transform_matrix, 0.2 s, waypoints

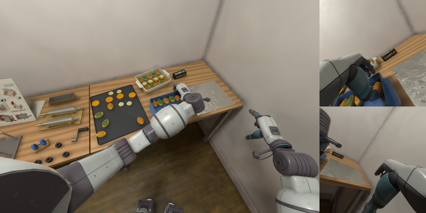R 516 -413 935, 56 -1 -83, 83 -2 56, 86, tips 21 -14 152, 22 130 153, 9 54 93. L 734 -28 862, 37 22 -90, -78 -46 -43, 54, tips 21 -20 154, 34 -95 155, 9 -95 154. Base. Head 9 53. Camera 129 11 1518, 59 9 -80, 15 -99 0
right matrix: 0.017 0.831 0.555 0.516 1.000 -0.016 -0.008 -0.413 0.002 0.555 -0.832 0.935; gripper: 0.086; thumb: 0.021 -0.014 0.152; index: 0.022 0.130 0.153; middle: 0.009 0.054 0.093
left matrix: 0.506 -0.780 0.367 0.734 -0.863 -0.456 0.219 -0.028 -0.003 -0.428 -0.904 0.862; gripper: 0.054; thumb: 0.021 -0.020 0.154; index: 0.034 -0.095 0.155; middle: 0.009 -0.095 0.154
base: 0.000 0.000 0.000
head: 0.156 0.931

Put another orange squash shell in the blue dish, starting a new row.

right matrix: 0.017 0.831 0.556 0.516 1.000 -0.016 -0.008 -0.413 0.002 0.556 -0.831 0.936
left matrix: 0.506 -0.771 0.387 0.743 -0.863 -0.450 0.231 -0.022 -0.004 -0.451 -0.893 0.863
